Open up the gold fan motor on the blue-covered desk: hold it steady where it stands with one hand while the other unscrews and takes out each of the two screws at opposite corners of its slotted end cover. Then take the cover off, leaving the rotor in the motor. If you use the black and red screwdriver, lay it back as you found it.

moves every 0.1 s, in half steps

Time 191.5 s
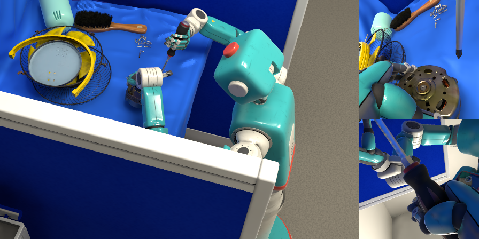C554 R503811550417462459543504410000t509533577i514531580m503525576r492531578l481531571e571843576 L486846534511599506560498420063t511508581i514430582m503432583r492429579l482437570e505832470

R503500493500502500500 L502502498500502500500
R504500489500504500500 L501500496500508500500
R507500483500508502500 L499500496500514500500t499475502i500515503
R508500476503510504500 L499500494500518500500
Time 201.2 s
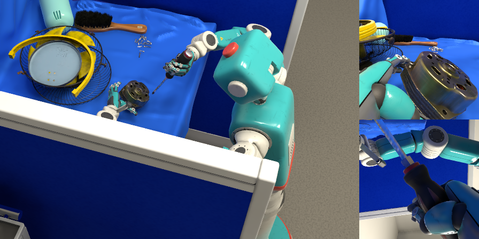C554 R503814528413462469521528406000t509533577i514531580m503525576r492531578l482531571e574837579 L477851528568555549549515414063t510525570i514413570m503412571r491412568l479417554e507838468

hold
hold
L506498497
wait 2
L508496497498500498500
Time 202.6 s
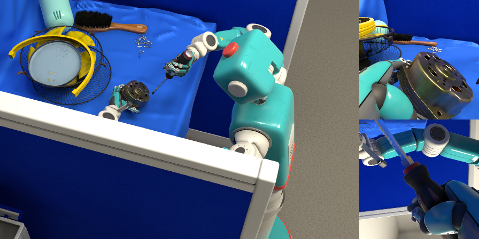C554 R503814528413462470520528406000t509533577i514531580m503525576r492531578l482531571e574837579 L478851528569554549550514414063t510519575i514422577m503423579r492423576l481427564e507840468

Lt500496503i500505503m500505503r500504503
Lt500496502i500501500m500501500r500504503l500504503
Lt500496502r500505503l500504503
Li499503501m500503500r500505502l500502502
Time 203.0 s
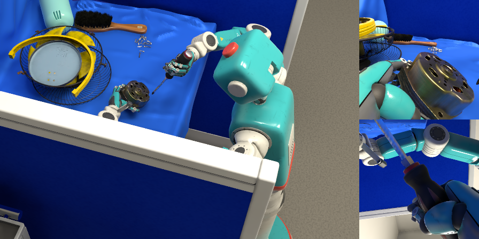C554 R503814528413462470520528406000t509533577i514531580m503525576r492531578l482531571e574837579 L478850528569554549550514414063t510514578i515423578m503424579r491426579l481432568e507840468

Lt500495502i499506503m500505502r501503501
Lt500494502i499507503r501504501
Lm500505502
Lt500494502i499507503m500506502l499500500
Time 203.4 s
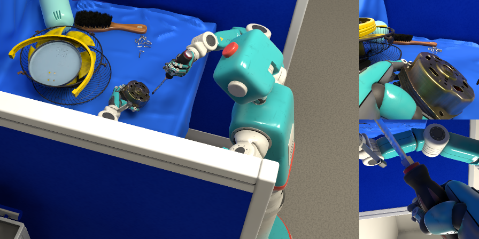C554 R503814528413462470520528406000t509533577i514531580m503525576r492531578l482531571e574837579 L478850528569554549550514414063t510512579i515425579m503425580r491426579l482433569e507840468

Lm500507502
hold
Lt499495501l500499500
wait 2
R501502506496502499500
R498506513491504497500
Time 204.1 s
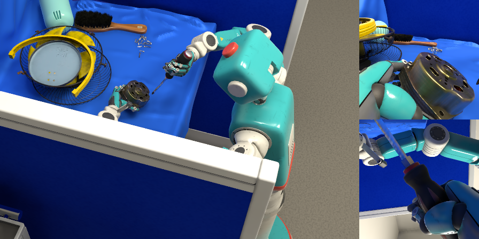C554 R503814529412462471520527406000t509533577i514531580m503525576r492531578l482531571e575838579 L478850528569554549550514414063t510511579i515425579m503425581r491427579l481433569e507840468

R495512509
R494516501498504500500
R494514499498504500500
R496510499498504500500
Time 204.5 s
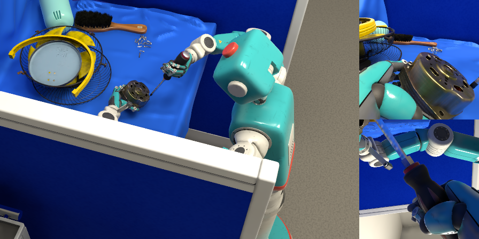C554 R501817530411462474518523404000t509533577i514531580m503525576r492531578l482531571e575841578 L478850528569554549550514414063t510511579i515425579m503425581r491427579l481433569e507840468

hold
R502500498 Lt498496501i499506502r502504501
hold
hold
R502502498498502498500
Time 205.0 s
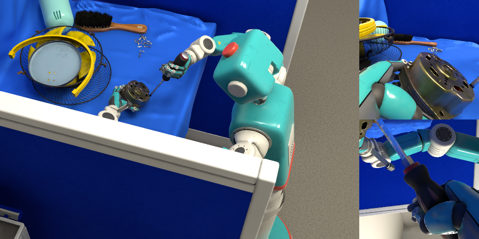C554 R501818530411461476517523404000t509533577i514531580m503525576r492531578l482531571e575841577 L478850528569554549550514414063t510512579i515425579m503425581r491427579l481433569e507840468

R499504496498504500500
R499506496498504500500
R500506498500500500500
R501504496508484501500
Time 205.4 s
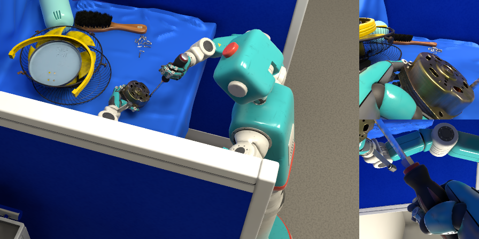C554 R500819530411461478515521403000t509533577i514531580m503525576r492531578l481531571e575842577 L478850528569554549550514414063t509512579i515425579m503425581r491426579l481433569e507840468

R501504492518466501500 Lt500497501r501505501
R504504485531444503500
R507506483541426503500
R511508482547412504500 Lt502497501i498506502r501504501
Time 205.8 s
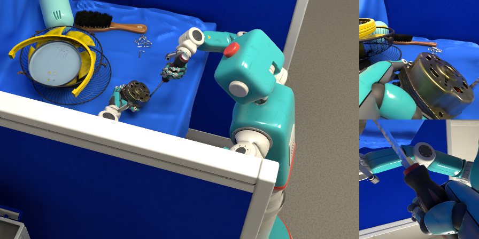C554 R502820527427469440548540422000t509533577i514531580m503525576r492531578l481531571e564842575 L478850528569554549550514414063t509512579i515425579m503425581r491426579l481433569e507839468

R515510483551406503500
R516510487549408504500
R517510491543418503500
R511508494527448502500
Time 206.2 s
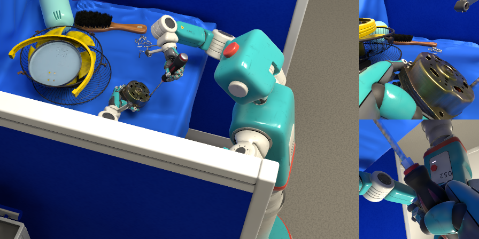C554 R506822524480496402579559482000t509533577i514531580m503525576r492531578l481531571e544834569 L478850528569554549550514414063t510512579i515425579m503425581r491426579l481433569e507840468

hold
hold
R502502498500498500500
hold
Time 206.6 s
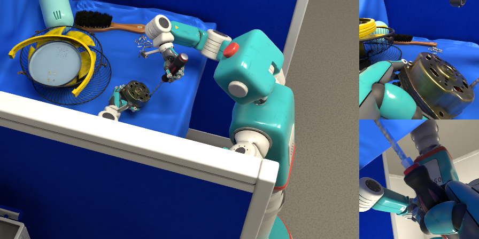C554 R507822524489501401579560491000t509533577i514531580m503525576r492531578l481531571e542832567 L478850528569554549550514414063t510512579i515425579m503425581r491426579l481433569e507840468

R503502495500498502500
R505502495501500504500
R508498497500500502500
R506492497496506501500
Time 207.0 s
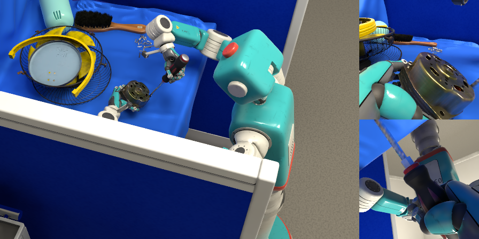C554 R507822523488502401579561492000t509533577i514531580m503525576r492531578l481531571e542832568 L478850528569554549550514414063t511512579i515425579m503425581r491427579l481433569e507840468

R498488500478540500500
R490488504457576499500
R488488510447594497500 Lt498496501
R486490515443600498500
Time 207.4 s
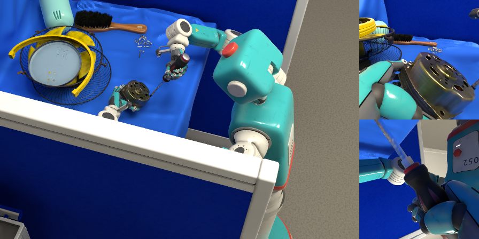C554 R503819525438474426558548435000t509533577i514531580m503525576r492531578l482531571e557839574 L478850528569554549550514414063t511512579i514425579m503425581r491427579l481433569e507840468

R489492516445600497500
R491494518449592499500
R496496511467558499500
R501498504486522500500
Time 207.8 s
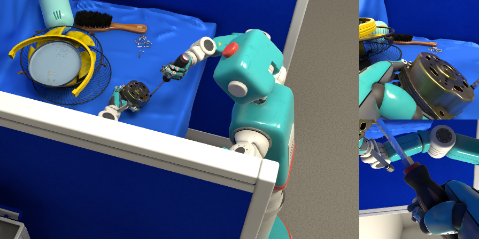C554 R501818530411461477515523404000t509533577i514531580m503525576r492531578l482531571e575841577 L478850528569554549550514414063t510512579i514425579m503425581r491427579l481433569e507840468

hold
hold
R500498500500500498500
R496500503
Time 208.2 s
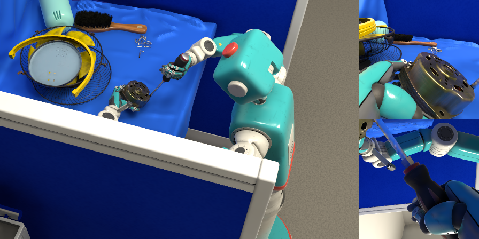C554 R501818530411461478514522403000t509533577i514531580m503525576r492531578l482531571e575841577 L478850528569554549550514414063t510512579i514425579m503425581r491427579l481433569e507840468

R496504501500500498500
R500506498502498500500
R503504493508484501500 Lt498496501i499505502m500506501
R503504491518466501500
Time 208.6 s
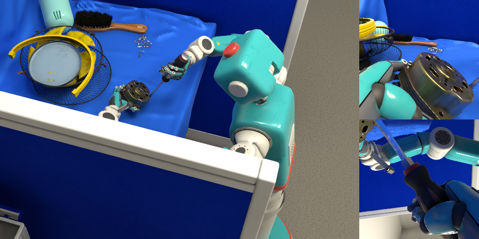C554 R500819530413462469522526406000t509533577i514531580m503525576r492531578l481531571e574842577 L478850528569554549550514414063t509512579i514425579m503425580r491426578l481433569e507840468

R504504487531444503500
R507506483541426503500
R511508482547412504500
R515510483549406504500
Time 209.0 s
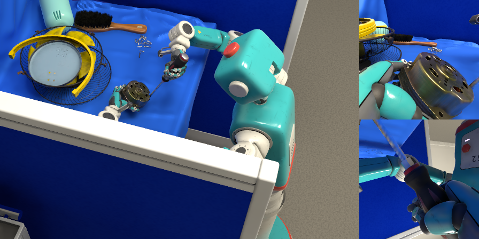C554 R503820525445478420564550442000t509533577i514531580m503525576r492531578l481531571e559840575 L478850528569554549550514414063t509512579i515425579m503425580r491426578l481433569e507840468

R518510487549408504500 Lt501497501
R517510491543418505500
R511504494527448504500
R508500497
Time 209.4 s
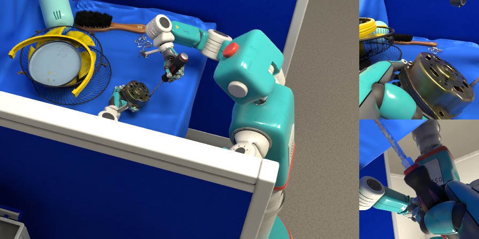C554 R507822524488500401579561491000t509533577i514531580m503525576r492531578l481531571e542833568 L478850528569554549550514414063t510512579i515425579m503425580r491427579l481433569e507840468

R506496497
R506490499496506501500
R498488500477540498500
R490488504459576497500
